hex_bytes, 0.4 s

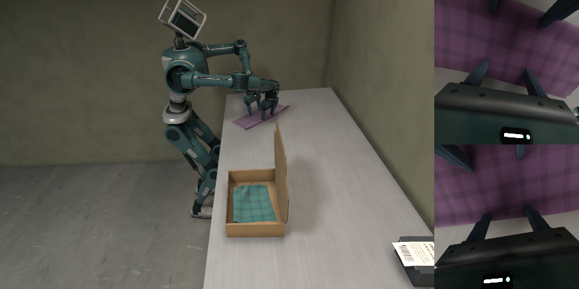R 224 809 1469, -12 98 14, 74 -1 67, 75. L 157 810 1544, 14 98 -13, -74 2 -67, 75. Base. Camera 828, -6 56 83, 99 11 0

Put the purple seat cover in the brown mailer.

80080388C8008008005088057FF86180080080050A800800800
